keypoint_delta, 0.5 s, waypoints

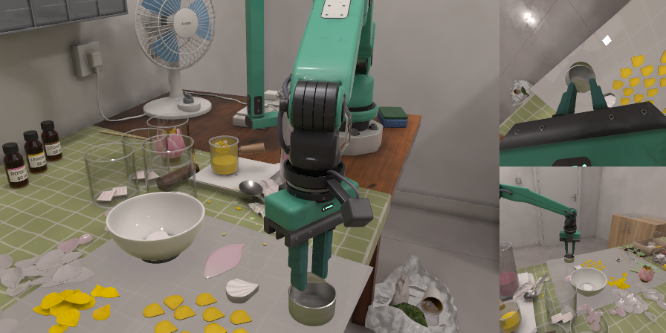R 70 366 482, 0 100 1, -80 0 -60, 26. Camera 426, -1 41 91, 100 2 0

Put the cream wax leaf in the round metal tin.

R503504500497500496504500501
